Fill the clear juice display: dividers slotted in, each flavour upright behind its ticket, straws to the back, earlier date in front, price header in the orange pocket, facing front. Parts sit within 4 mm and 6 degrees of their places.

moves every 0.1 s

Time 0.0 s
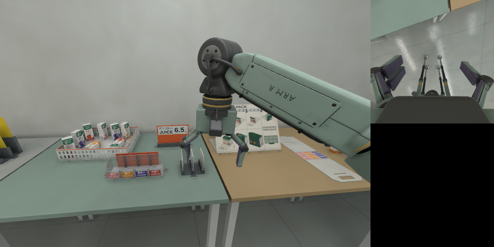C522 R516557330500600500598500480120e572536271 E511522

hold
R500497500
R500490500e500491500
R500482500e500482500
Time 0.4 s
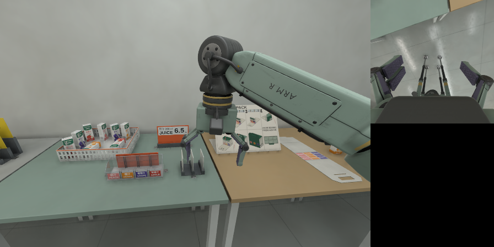C522 R516557330500600500598500481120e572537271 E511522

R500479500e501478500
R500484500e501482500
R500491500e501489500
hold
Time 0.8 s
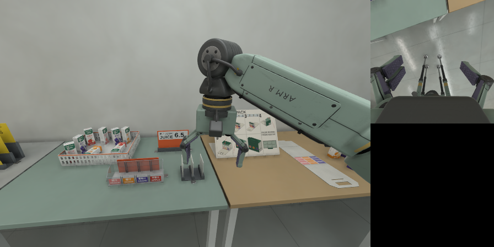C522 R516558330500600500598500481120e572536271 E511522

hold
hold
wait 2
E502512
E506538
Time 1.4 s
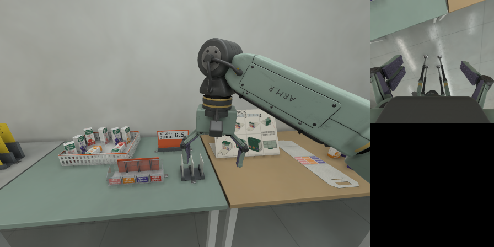C522 R516557330500600500598500480120e572536271 E511522

E510569
E513590
E513592
E510569
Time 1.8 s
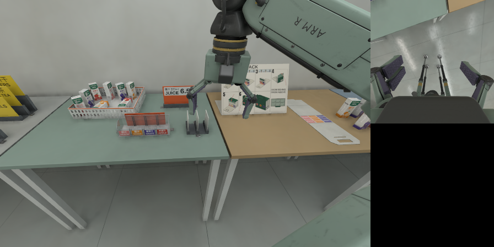C540 R520551331500600500597500476120e574529270 E514540

hold
hold
hold
hold
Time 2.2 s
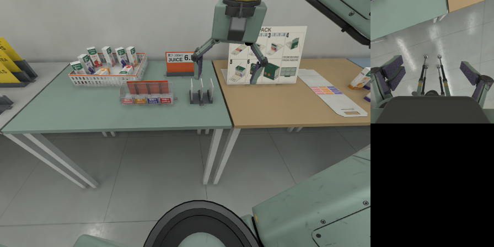C548 R522548333500600500597500475120e575526270 E515548

hold
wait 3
B501503499
B502506498
B503510497
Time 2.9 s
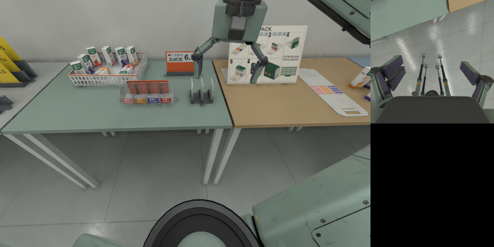C548 R522548333500600500597500474120e575526270 E515548

B504513496
B506516495
B507519494
B508521493
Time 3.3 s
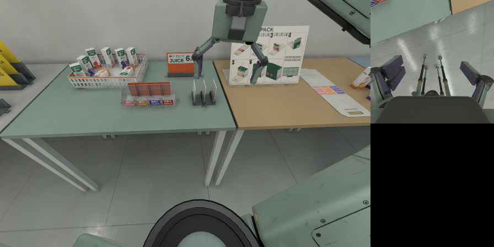C548 R522548333500600500597500474120e575526270 E515548

B508524492
B509527491
B510530490
B511532489
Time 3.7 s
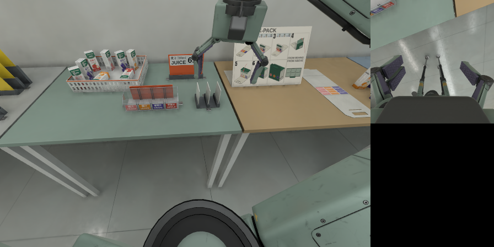C548 R522548333500600500597500474120e576526270 E515548

B512535489
B513537488
B514538488
B514540486
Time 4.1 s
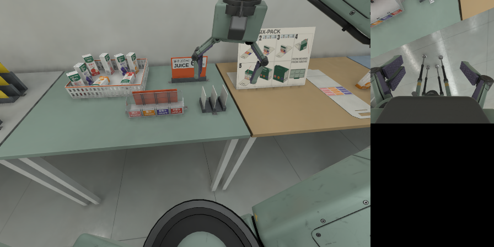C548 R522548333500600500597500474120e576526270 E515548

B514542486
B515543486
B516544486
B517546485
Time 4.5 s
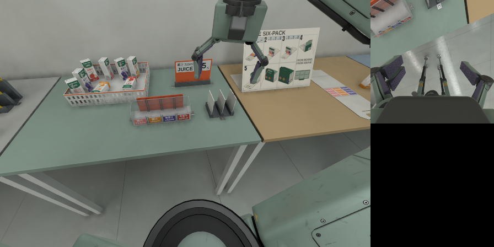C548 R522548333500600500597500474120e576526269 E515548

B516547484
B517548484
B517547484
B517547485
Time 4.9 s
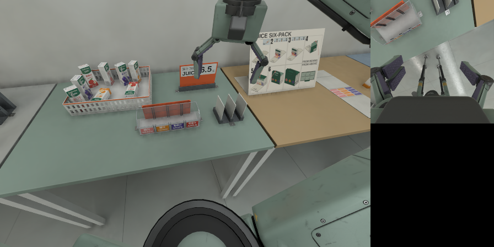C548 R522548333500600500597500474120e576526270 E515548

B517548484
B516547485
B516546485
B516546485
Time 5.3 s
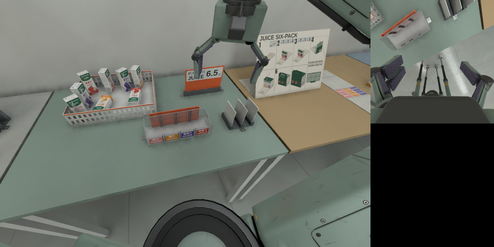C548 R522548333500600500597500474120e576526270 E515548

B516546485
B515544485
B515543486
B515541486
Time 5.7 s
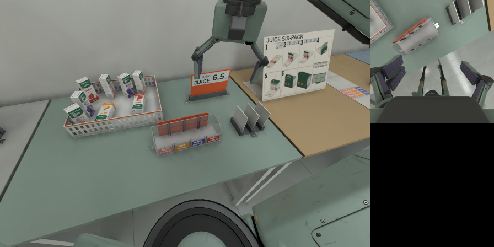C548 R522548333500600500597500474120e576526270 E515548

B514539487
B513538487
B512536489
B512534489
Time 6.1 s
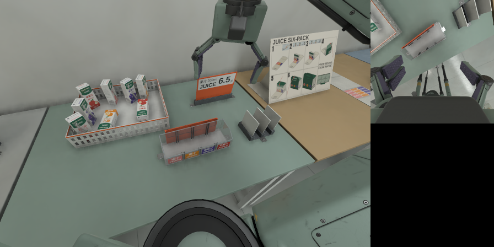C548 R522548333500600500597500474120e576526270 E515548

B511532490
B510529490
B509526491
B508524492
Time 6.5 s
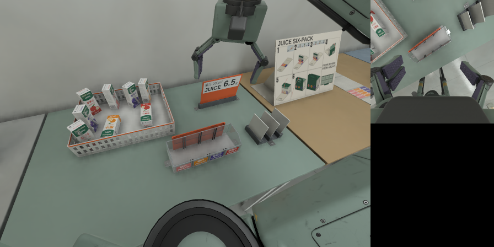C548 R522548333500600500597500474120e576526270 E515548

B507521494
B506518494
B505515495
B504512496
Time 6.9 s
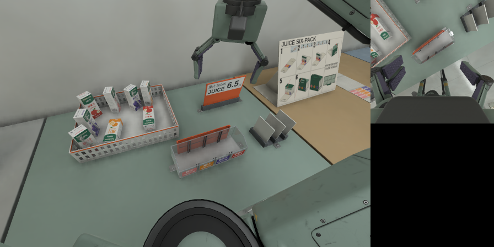C548 R522548333500600500597500474120e575526270 E515548

B503508498
B502505498
hold
hold
hold
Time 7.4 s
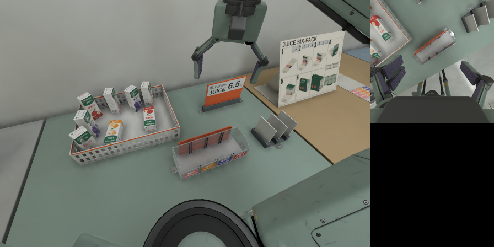C548 R522548333500600500597500474120e575526270 E515548

R509507502500512500492
R518515504500525500482
R525521504500534500500
R526521504500535500476e509508486
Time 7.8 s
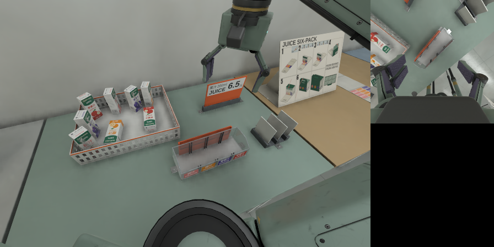C548 R528553334500600500586500448108e576526265 E515548

R527522505500537500500e509510487
R527521505500536500482e507507487
R528522505500537500500e509511489
R526521505500535500484e508511491
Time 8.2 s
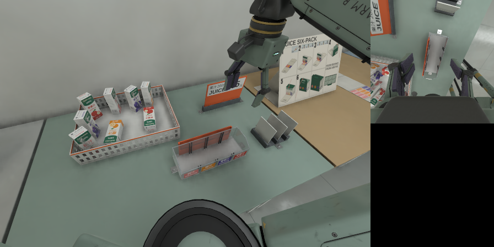C548 R540562336500600500548500412081e580530261 E515548

R526522505500536500500e506508489
R526521505500536499484e507511492
R527521504500537499500e507511493
R526522505500535500484
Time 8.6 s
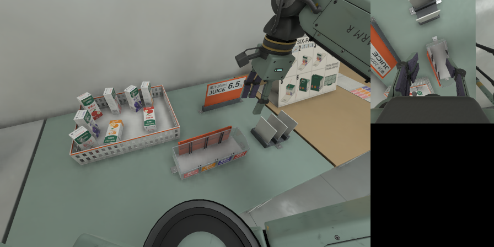C548 R551571338500600499498499400062e582535258 E515548

R526521505501536500500
R527521505501536499484e503504492
R526521505500536499500e503505495
R527522505500536500484e505510497
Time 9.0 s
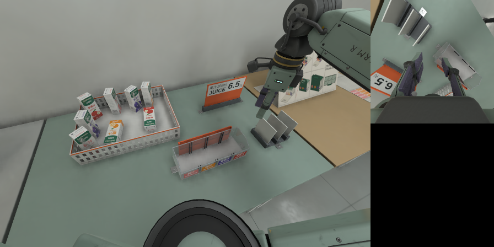C548 R562580340500600500448500414042e584536254 E515548

R527521504500536500500e504508497
R526521505501536500486e503506497
R524519505500533499500e506513500
R519516504500527499500e507516501
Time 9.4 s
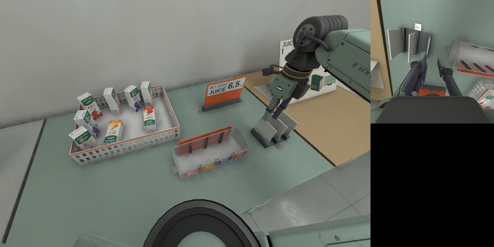C548 R572589342500600500413500450024e586540254 E515548

R511510502500516500500
R504504500500506500500
hold
R500499500
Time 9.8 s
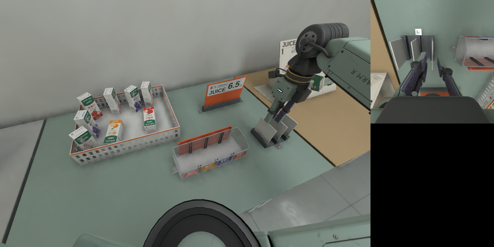C548 R575591343500600500407499464024e587543254 E515548

hold
hold
hold
R500508500
R500516499501501500497
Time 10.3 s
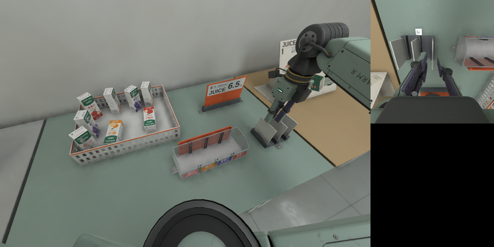C548 R575591343500600500407500463024e587543254 E515548

R500520499
R500520499500500500495
R499517500
R499515500
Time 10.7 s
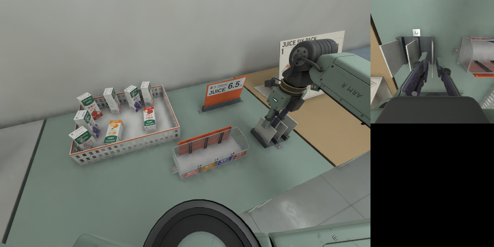C548 R575599342500600500407500464018e588547253 E515548

R500509500
hold
hold
R500499500500500500482
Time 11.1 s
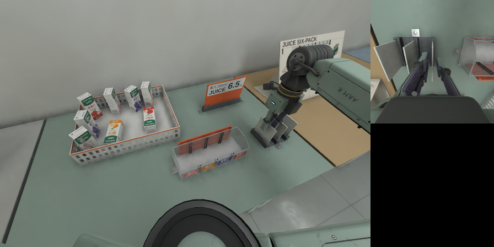C548 R575602342500600500407500464018e588548253 E515548

hold
hold
hold
hold
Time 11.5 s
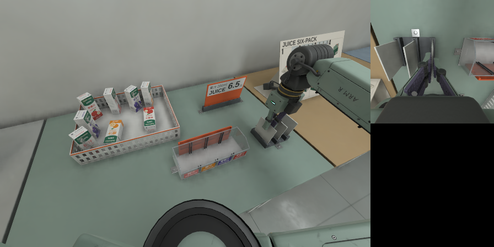C548 R575602342500600500407500464003e588548253 E515548

hold
hold
hold
R500488500
R499474500
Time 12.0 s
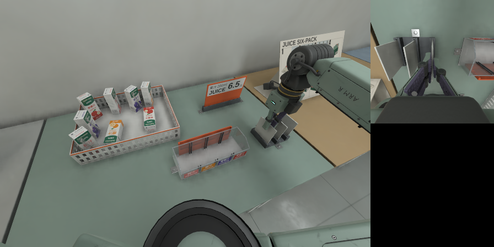C548 R575601342500600500407500464002e588547253 E515548

R497463499
R494462497
R483464493
R472469489
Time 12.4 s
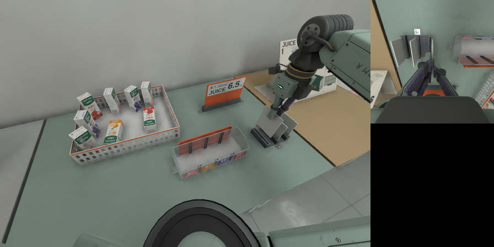C548 R572586341500600500407500464002e585540253 E515548

R460480484
R452491481e501502497
R447498480e503507499
R446501479e501502501
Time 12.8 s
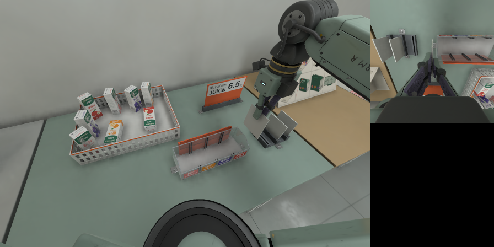C548 R554580334501600501407501464002e585538251 E515548

R446502479
R447502479e499498507
R447502479e501504514
R447502480e498499516
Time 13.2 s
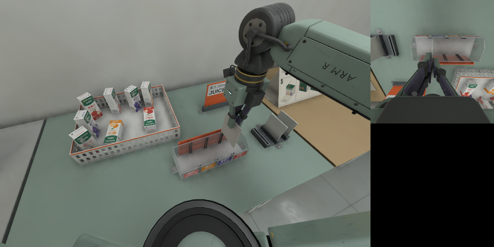C548 R532581325501600500407501464002e584537253 E515548

R446502480e497498522
R448502480e496499528
R457501483e495498526
R468501488e496500522
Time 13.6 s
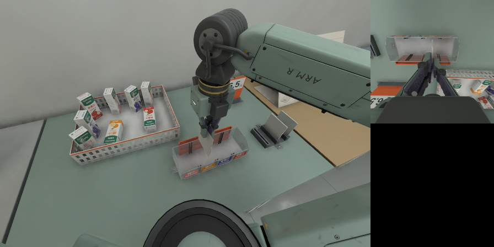C548 R512581317501600500407501464002e582535263 E515548

R482501493e498502514
Re500503506
hold
hold
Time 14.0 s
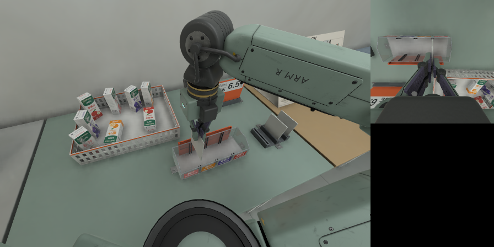C548 R507582315500600500407500464002e581536266 E515548

hold
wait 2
R498503500
R497507500
R498508501
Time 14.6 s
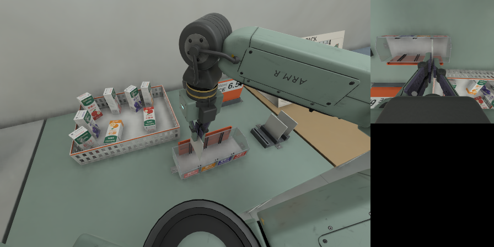C548 R507583315500600500407500464002e581536267 E515548

R500507501
R500506501
R499507502
R499509502e502507506
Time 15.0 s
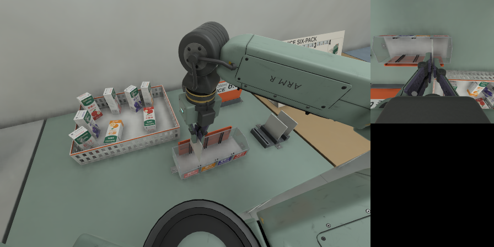C548 R506586316500600500407500464002e582537268 E515548

R499512501e504514509
R499515501e507521510
R499517501e506519508
R500521501
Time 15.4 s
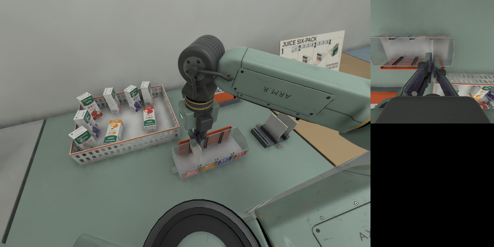C548 R506591316500600499407500464002e583543271 E515548

R500525500
R500523500
R499518500
R499511500
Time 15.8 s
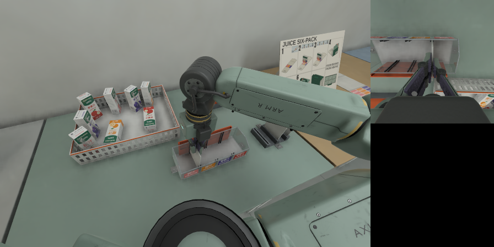C548 R506601316500600500407500464002e585546272 E515548

R499506500
R500503499
R500501499
R500500499500500500500
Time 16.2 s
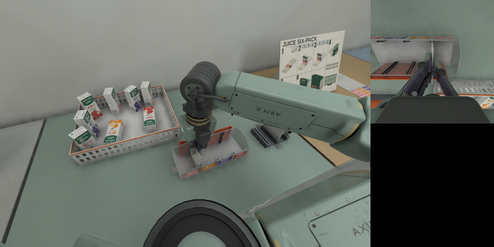C548 R506602316500600500407500464002e585547272 E515548

hold
R499500500500500500510
R499500500500500500508
hold
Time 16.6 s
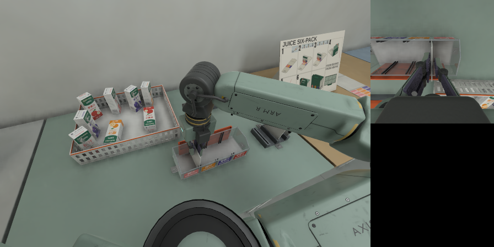C548 R506602316500600500407500464013e585547272 E515548

hold
R501497500
R501485500
R503471501
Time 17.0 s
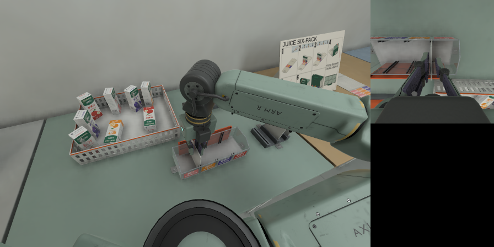C548 R506600316500600500407500464014e585546271 E515548

R514462505
R527462510500500500503
R541474516
R550489519
